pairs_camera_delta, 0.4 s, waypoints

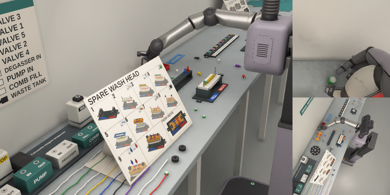R -17 -139 1798, -20 90 39, -23 -43 87, 13, tips 12 21 104, 13 58 105, 6 36 62, -8 34 55. Base. Camera 711, -5 -89 -45

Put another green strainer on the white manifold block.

position x=+0 y=+6 z=+4 rotation rx=+0.1 ry=-0.1 rz=+0.2 grip=-6 thumb thumb_x=+0 thumb_y=+4 thumb_z=+0 index index_x=+0 index_y=-5 index_z=+0 middle middle_x=+0 middle_y=+0 middle_z=+0 ring ring_x=+0 ring_y=+0 ring_z=+0 | base forward=+0 left=+0 turn_left=+0.0
